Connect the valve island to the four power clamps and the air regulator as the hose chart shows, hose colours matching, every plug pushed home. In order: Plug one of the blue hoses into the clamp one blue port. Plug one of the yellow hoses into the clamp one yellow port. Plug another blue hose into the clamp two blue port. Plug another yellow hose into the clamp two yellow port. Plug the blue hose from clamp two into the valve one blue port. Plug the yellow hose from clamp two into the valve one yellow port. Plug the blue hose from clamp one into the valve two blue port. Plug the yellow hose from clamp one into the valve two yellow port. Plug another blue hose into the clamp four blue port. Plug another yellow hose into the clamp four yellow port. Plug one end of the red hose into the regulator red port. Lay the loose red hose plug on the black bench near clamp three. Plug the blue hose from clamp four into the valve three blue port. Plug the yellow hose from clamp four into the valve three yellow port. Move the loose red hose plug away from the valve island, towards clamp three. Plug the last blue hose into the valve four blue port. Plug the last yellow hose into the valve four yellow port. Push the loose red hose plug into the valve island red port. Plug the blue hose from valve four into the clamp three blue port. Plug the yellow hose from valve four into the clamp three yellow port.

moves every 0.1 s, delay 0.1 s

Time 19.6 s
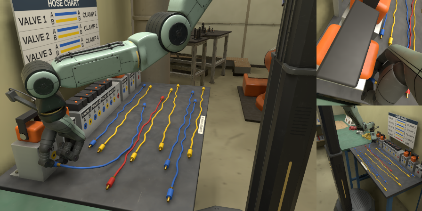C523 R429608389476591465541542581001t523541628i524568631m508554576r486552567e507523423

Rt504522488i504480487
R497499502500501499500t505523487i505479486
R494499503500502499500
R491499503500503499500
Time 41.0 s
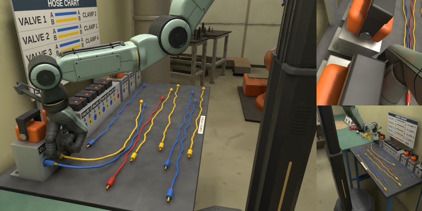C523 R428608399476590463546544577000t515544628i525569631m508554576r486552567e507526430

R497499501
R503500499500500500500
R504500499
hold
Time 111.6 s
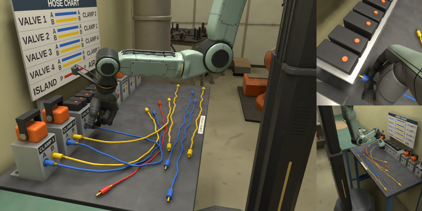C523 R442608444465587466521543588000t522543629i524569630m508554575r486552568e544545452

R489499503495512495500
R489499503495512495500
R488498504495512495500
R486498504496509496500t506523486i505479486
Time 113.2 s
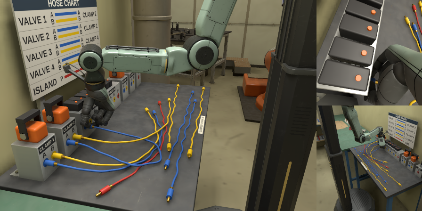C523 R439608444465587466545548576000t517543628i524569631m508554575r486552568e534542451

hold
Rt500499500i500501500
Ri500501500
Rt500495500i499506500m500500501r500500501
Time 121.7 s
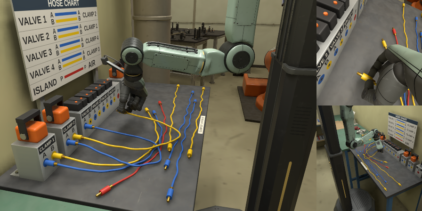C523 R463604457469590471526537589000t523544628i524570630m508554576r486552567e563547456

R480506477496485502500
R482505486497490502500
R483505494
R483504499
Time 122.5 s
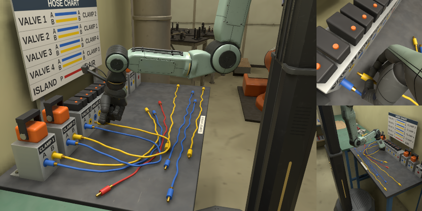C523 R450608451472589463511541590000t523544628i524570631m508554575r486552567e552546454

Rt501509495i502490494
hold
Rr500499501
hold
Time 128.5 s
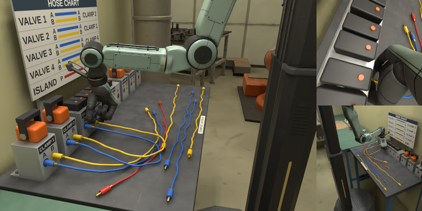C523 R441608452471589465545545577001t518543628i524573631m508554576r486552567e534542453

Rt500496500i499503500
Rt502490502i499507499m500499505r500498504
Rt503492501i499507499m500499507r500497507
Ri499504499m500500507r500498509
Rt502499500i500499500m500500507r500499507
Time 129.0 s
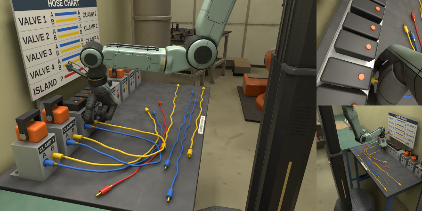C523 R441608452471589465545545577013t520535629i523580630m508553582r486549574e534542453

Rt502500500i500498500m500499506r500500505
Rm500499505r500500503
Rt502500500
Rm500500502r500500501
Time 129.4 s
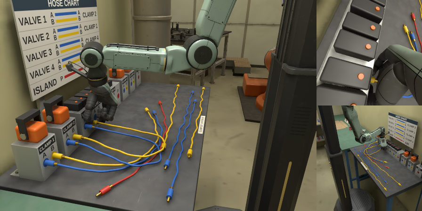C523 R442608452471589465545545577011t521535629i523578630m508552589r486549579e534542453

R501498501t501501500i500498500
R508490504500501499500t501502499
R517483508501502499500t501507498i501493498m500500497r500500497
R529486515504505498500t501512495i502489495m500500496
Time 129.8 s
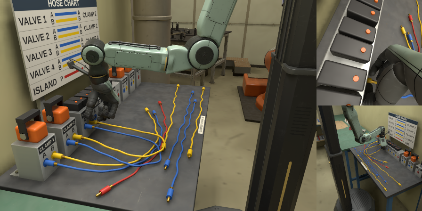C523 R445603454471589466546544577008t522537628i524576630m508552589r486549579e537543454

R538491521508508497500t500499501i500501501m500500501r500500501
R545495526509510496500
R549498529509511495500
R551500531509510494500
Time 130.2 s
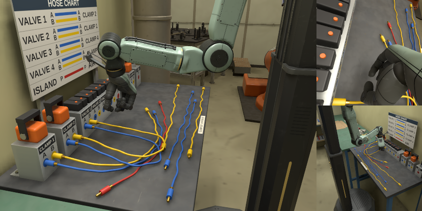C523 R464601465472594481559533574008t522537628i524576631m508552590r486549579e551546455

R552502532509510494500
R552505532510510495500
R550509530510510495500
R545513526509510494500
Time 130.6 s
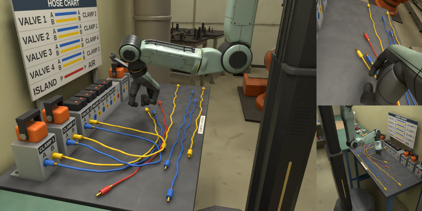C523 R487603480477597498571519568009t522537629i524576631m508552590r486549580e567547456

R538516522508509495500
R528517517506507496500
R520515512505505496500
R511508506
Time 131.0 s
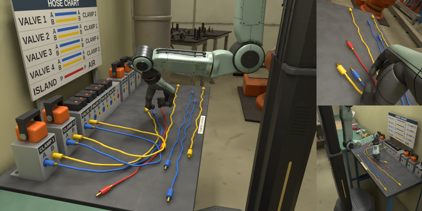C523 R501610489484598509579507560009t522537629i524576631m508552590r486549580e573546455

hold
hold
R499501501
R496505506500501500500
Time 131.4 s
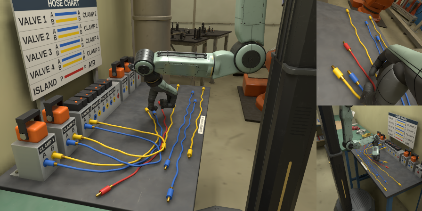C523 R501610489484598510579507560009t522537629i524576631m508552590r486549580e574546455

R493509511
R492512513
R492513512
R494513508
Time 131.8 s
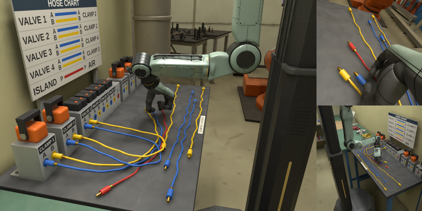C523 R497616495484598510580507560009t522537629i524576631m508552590r486549580e569547455

R497512504
R498510501
R498508499
R498507498
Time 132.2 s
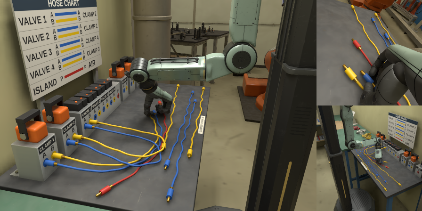C523 R497619495484598511580506560009t522537628i524578631m508552590r486549580e567547455

Rt500503500i500496500
Rt499504501i500495500
Rt500504501i500499500
Rt500500501
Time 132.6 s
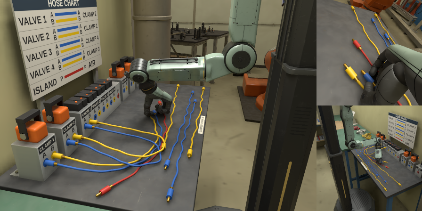C523 R496619495485598511580506560007t522539629i523578631m508552590r486549580e567547456

Rt501503498i501494497m500500499r500500499
R500506500t501511494i502486494m500500496r500500496
Rt502519490i504479489
Rt502518491i504480490m500500496r500500496
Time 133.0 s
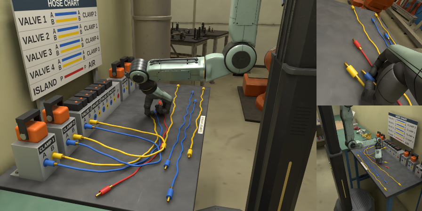C523 R497619495485598511580506560000t523544626i524572628m508552586r486549576e567547456

Rt503516492m500500496r500500497
Rt503516492i504482492m500500496r500500497
Rt503517491i504481491m500500496r500501497
Rt503518490i504480490m500500496r500501497
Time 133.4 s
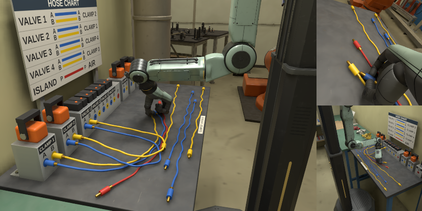C523 R497619495485598511580506560000t522545627i524572629m508552581r486549572e567547456

Ri504479490m500500496r500501497
R498500498
R497491497t503519489i504479489m500501497r500501497
R492481493498496502500t503520488i504478487
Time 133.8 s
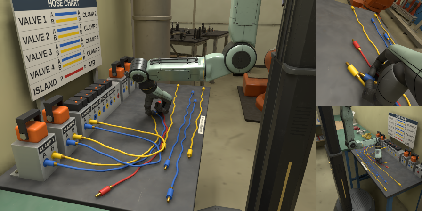C523 R495616494484598510580507560000t522545627i525571630m508553577r486551569e567547455

R486473486497492503500
R479471479497488505500
R473472473496484506500
R469478471494481506500
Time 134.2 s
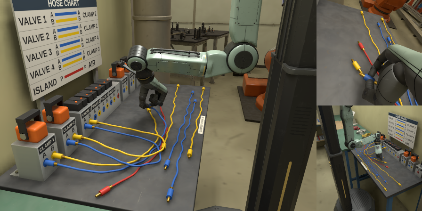C523 R485604484476597500564516575000t522545627i524571630m508553576r486551568e568547456

R469486472492479507500
R469494472491477507500
R468500470491477507500
R467504469492478507500
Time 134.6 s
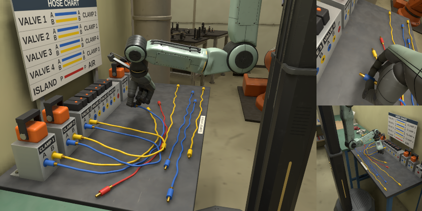C523 R472601472470594482538529588000t522545627i524571630m508553576r486551568e567547456

R468508471492480505500
R472509476492483504500
R477508483494487503500
R481507491496492502500
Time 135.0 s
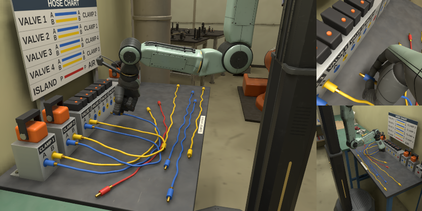C523 R459605459472589464511540591000t522545627i524571630m508553576r486551568e562547456

R483506498498496501500
R484506502
R484505503
R488503502
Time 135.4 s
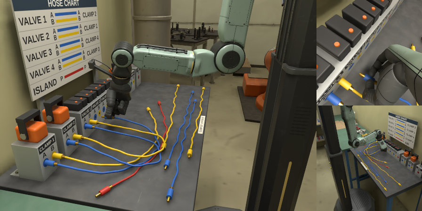C523 R452607460473589462509541591000t522545627i524571630m508553576r486551568e555547456

R495501501
hold
hold
hold
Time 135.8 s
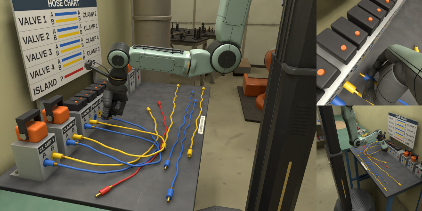C523 R451607460473589462509541591000t522545627i524571630m508553576r486551568e554546456

R499501500499506499500
R497501501499510499500
R498500501499507499500
R500500500
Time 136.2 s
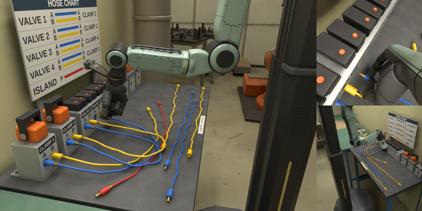C523 R450608461470588464518542589000t522545627i524571630m508553576r486551568e552546456

hold
hold
R497500500
R494499500
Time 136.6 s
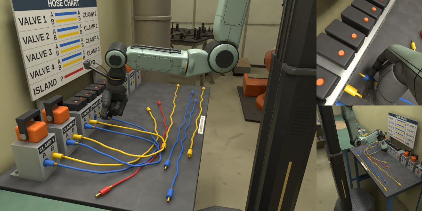C523 R449608460470588464518542589000t522545627i524571630m508553576r486551568e551546456

R494499501
R495500501
R496500501
R496500501
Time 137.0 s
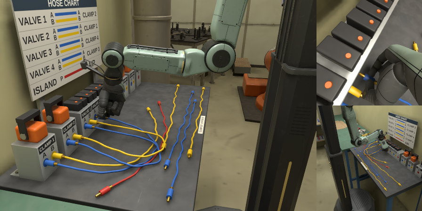C523 R447607461470588464518542589000t522545627i524571630m508553576r486551568e549546456

R496500501
R496499501
R496499501
hold
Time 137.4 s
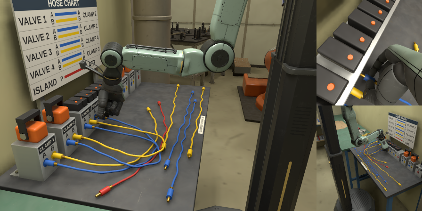C523 R447608461470588464518542589000t521545627i524571630m508553576r486551568e548546456

hold
R500499500
R504499499
R507500498
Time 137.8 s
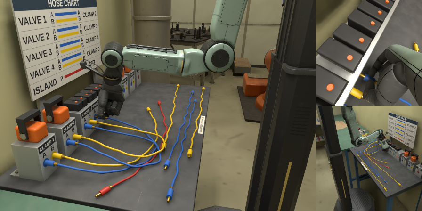C523 R448607461470588464518542589000t521545627i524571630m508553576r486551568e549546456

R508501498
hold
hold
R500500500
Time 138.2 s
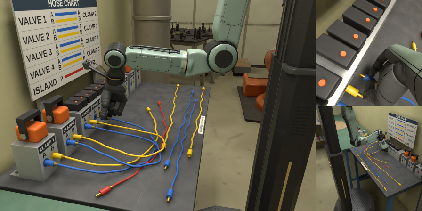C523 R450608461470588464518542589000t521545627i524571630m508553576r486551568e551546456

hold
hold
R501500500500503499500
R502499500500505499500
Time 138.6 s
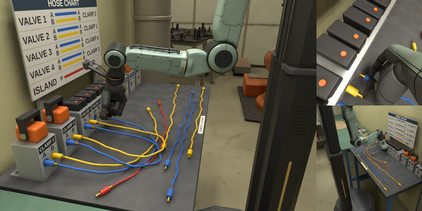C523 R450608461470589465521542588000t521545627i524571630m508553576r486551568e551546456

hold
hold
hold
R498500500
R495500500
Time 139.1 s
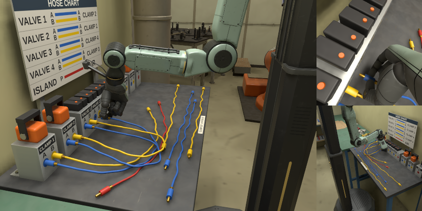C523 R450607461469589465522542588000t521545627i524571630m508553576r486551568e550546455

R494500501
R495500501
R495500501
R496499501
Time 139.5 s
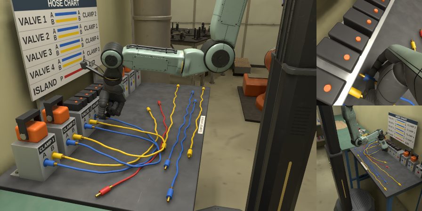C523 R447608461470589465522542588000t521545627i524571630m508553576r486551568e548546455

R496499501t506521488r500501499
R496500501
hold
hold
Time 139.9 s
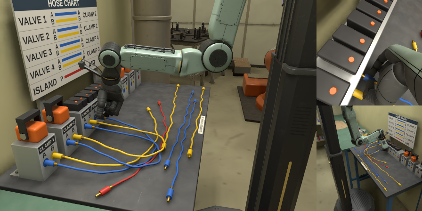C523 R446608461470589465523542588000t521545628i524571630m508553576r486552567e547545455

R495499501499504499500
R492499502497508497500
R490499502497509497500
R490499503497509496500
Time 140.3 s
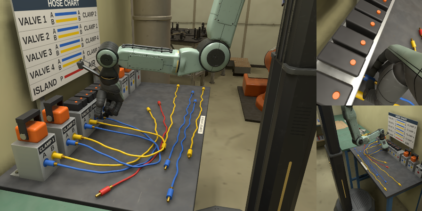C523 R445608461470589465530544585000t521545628i524571631m508553576r486552567e542545455

R488498503497509497500
R486498503497509497500
R484498504497507498500t507520488
R482498505498504499500
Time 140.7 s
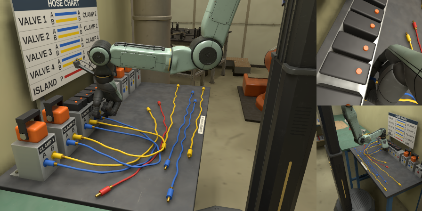C523 R444607461470589465544545578000t518546627i524572631m508553576r486552567e536543456

hold
R487497503500501500500
hold
hold
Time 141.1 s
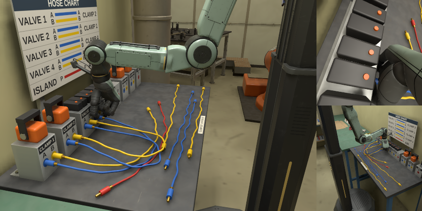C523 R442608462470589465547546576000t516546627i524572631m508553576r486552567e534543456

R497499501
R504500499
R504500499
hold
